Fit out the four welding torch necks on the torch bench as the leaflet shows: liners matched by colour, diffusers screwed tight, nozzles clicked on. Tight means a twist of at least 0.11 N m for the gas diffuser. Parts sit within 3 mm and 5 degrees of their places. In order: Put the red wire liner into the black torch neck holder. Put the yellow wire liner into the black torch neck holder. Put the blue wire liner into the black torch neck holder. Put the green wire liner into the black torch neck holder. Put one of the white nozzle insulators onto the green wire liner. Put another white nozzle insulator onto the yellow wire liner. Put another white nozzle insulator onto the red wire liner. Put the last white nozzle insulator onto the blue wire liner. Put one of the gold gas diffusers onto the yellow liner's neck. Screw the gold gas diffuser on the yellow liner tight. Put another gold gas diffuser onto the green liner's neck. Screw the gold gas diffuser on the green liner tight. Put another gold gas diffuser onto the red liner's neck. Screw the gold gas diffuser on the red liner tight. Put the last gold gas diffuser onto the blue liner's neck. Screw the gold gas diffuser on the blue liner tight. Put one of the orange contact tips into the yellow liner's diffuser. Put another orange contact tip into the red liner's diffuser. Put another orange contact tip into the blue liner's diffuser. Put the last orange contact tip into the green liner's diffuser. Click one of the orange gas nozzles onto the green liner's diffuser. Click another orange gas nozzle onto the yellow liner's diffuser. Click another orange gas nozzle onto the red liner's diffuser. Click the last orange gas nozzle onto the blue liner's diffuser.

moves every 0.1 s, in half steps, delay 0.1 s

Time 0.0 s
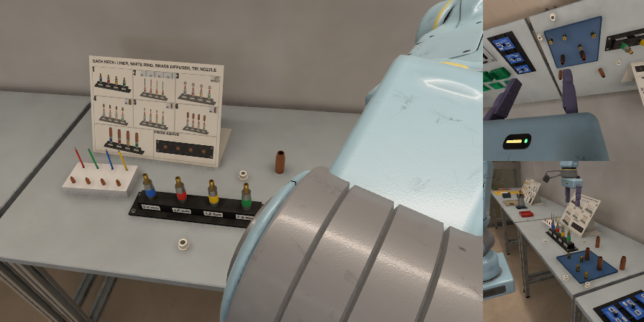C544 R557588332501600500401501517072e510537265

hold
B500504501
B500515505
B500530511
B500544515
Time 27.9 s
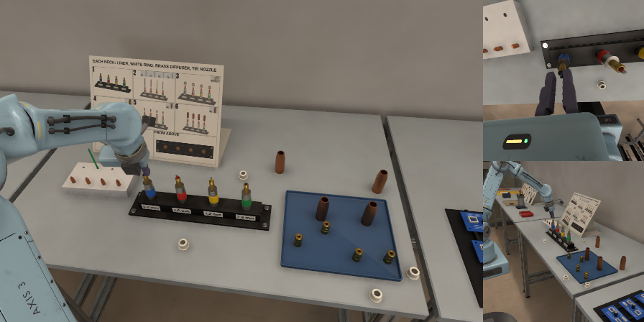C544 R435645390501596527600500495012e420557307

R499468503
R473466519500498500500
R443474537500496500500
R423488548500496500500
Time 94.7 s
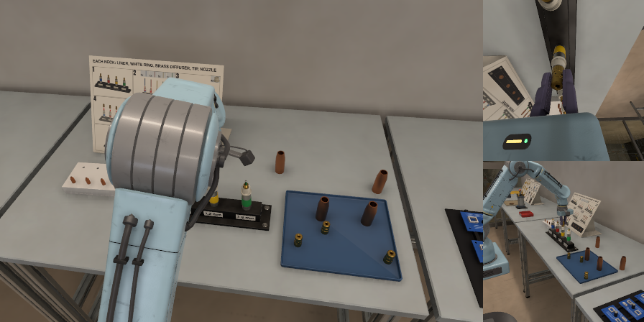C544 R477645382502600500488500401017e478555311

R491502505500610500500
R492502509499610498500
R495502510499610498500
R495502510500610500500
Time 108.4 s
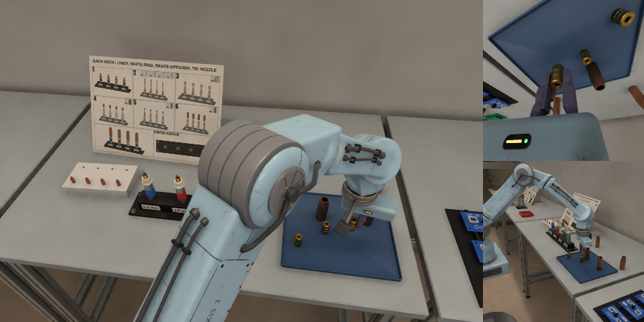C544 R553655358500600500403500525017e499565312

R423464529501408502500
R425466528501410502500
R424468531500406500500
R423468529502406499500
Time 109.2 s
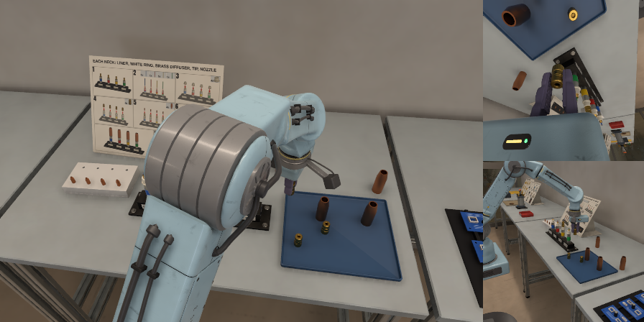C544 R520641371500600500460500409017e489555304

R435482525501408502500
R440488523501410502500
R450496520501414502500
R459504515500418500500
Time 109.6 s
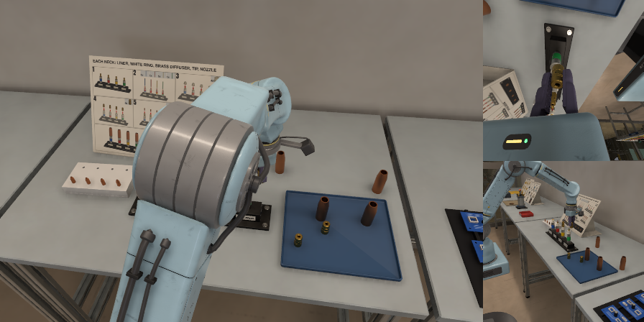C544 R506637376500600500527500404017e487554304

R474508510502436499500
R483506505503458501500
R494502502501480502500
R498502501
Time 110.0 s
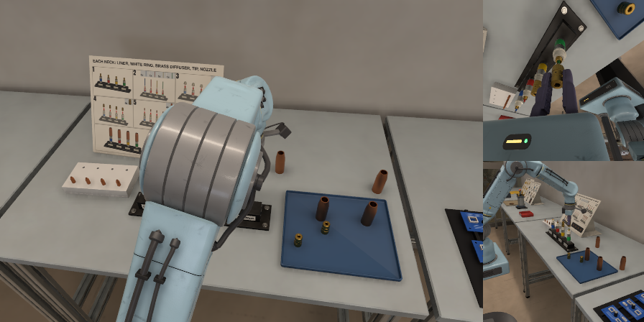C544 R499638379500600500569500428017e488554305

hold
R500500500500500500500
R500500500
R500506500499500498500
R502514499
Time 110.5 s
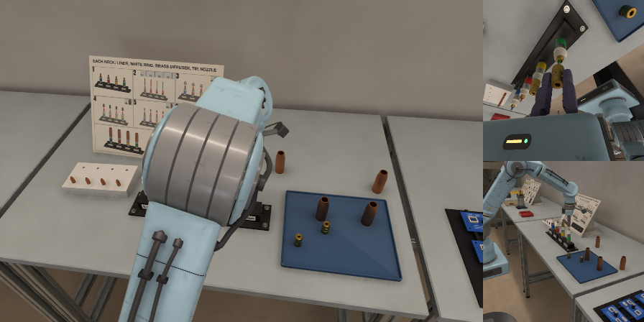C544 R499638379500600500571500430017e489555305

R503518501
R504516501
R502516499
R499514498
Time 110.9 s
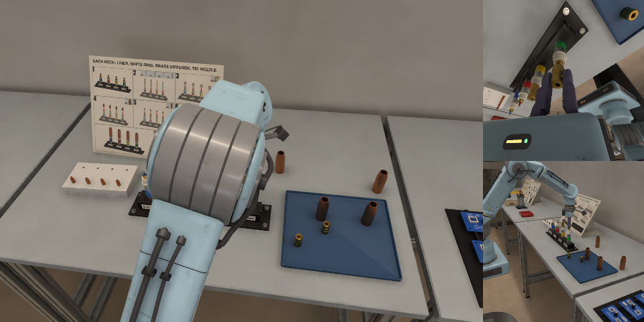C544 R500641379500600500571500430017e489556306

R500514500
R500512500
R500508500
hold
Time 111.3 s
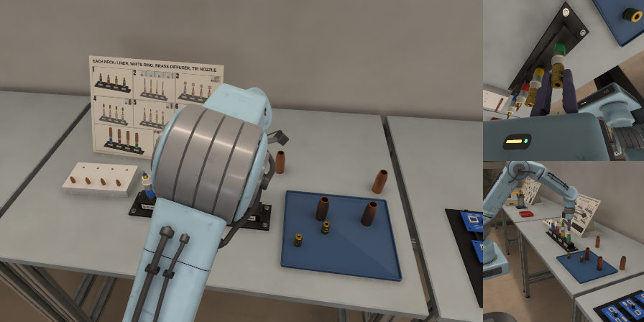C544 R500644379501600500571499430017e490556307

hold
R499504498498518501500
R497504499498540501500
R495504497499564498500
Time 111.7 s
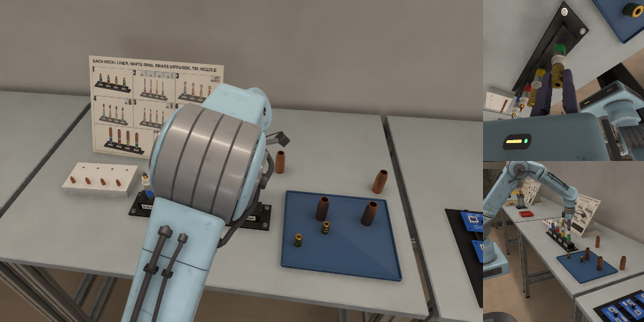C544 R500644379500600500564499423017e489556307

R495504497499584498500
R493504498500600500500
R492504501500608500500
R492504502497610499500
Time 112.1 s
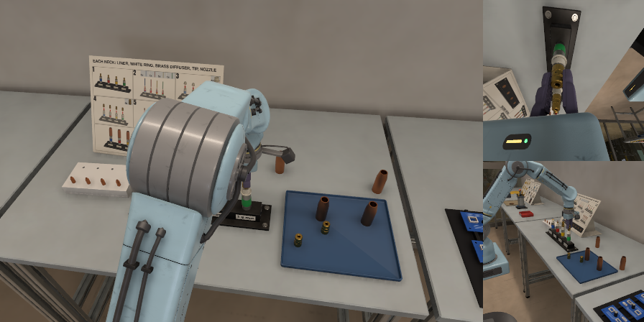C544 R498644378500600500505500400017e484555308

R491504505499612498500
R494504506500612500500
R494504506500612500500
R496504508500612500500
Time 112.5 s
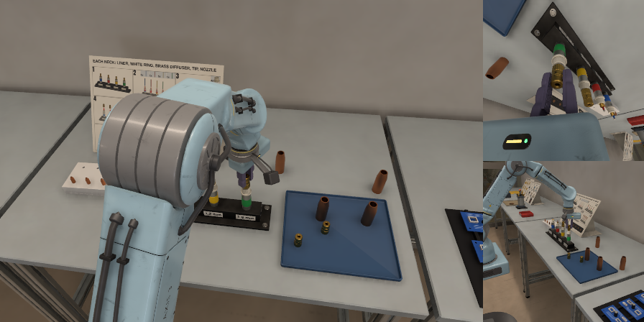C544 R497644379500600500430500429017e478554310

R497504509500612500500
R499504509499612498500
R501504510500614500500e463508522
R503504510500616500500
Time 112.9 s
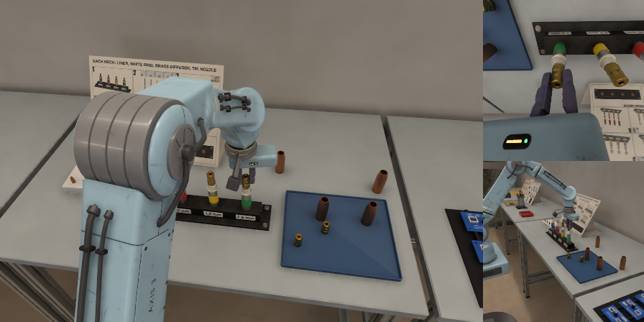C544 R496644380501600500400501505017e471555313

R505506509500618500500
R506506506500614500500
R508506506499614498500
R509506503500616500500
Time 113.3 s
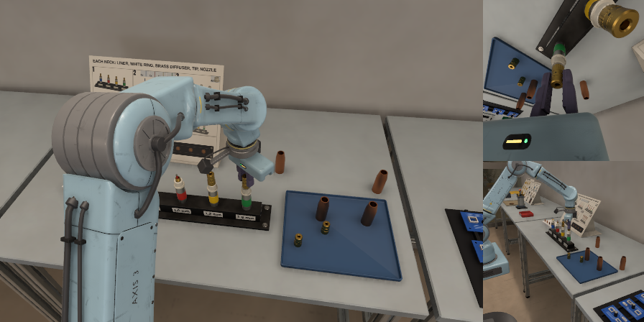C544 R497644382501600500440500580017e464557317

R509506501500616500500
R510506499500616500500
R510504497500618500500
R509504495500616500500
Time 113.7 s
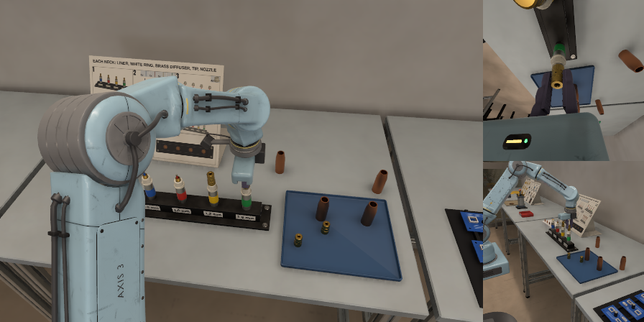C544 R498644382501600500523500597017e457559321

R506504494499616498500
R506504492499620498500
R504504492502616499500
R501504491502616499500
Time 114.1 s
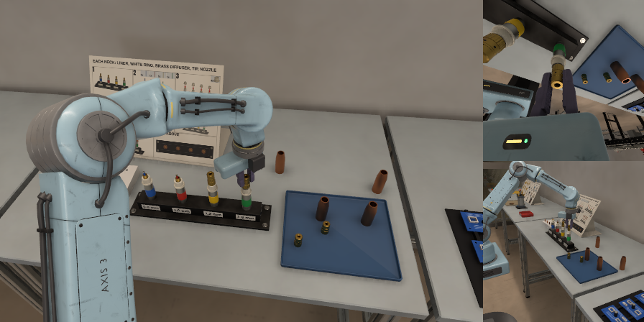C544 R500644381501600499589500545017e449563325

R499504490499618498500
R499504490499612498500
R498504492501602497500
R496504495501582497500
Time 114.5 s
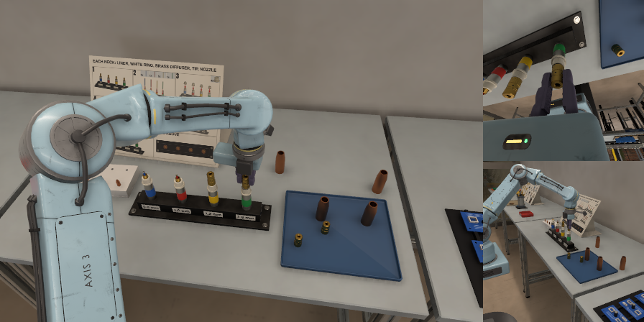C544 R500644379500600499593500463017e441569329

R496504495499560498500
R497504497500536500500
R499504498500516500500
hold
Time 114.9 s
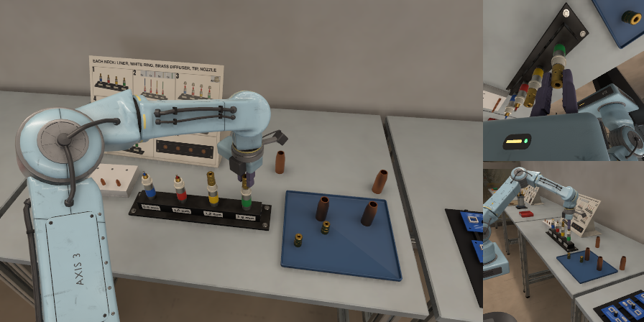C544 R499644379500600500572500431016e435573332

hold
R500500500500500500500
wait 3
R500500500500500500515
R500500500500500500513
hold
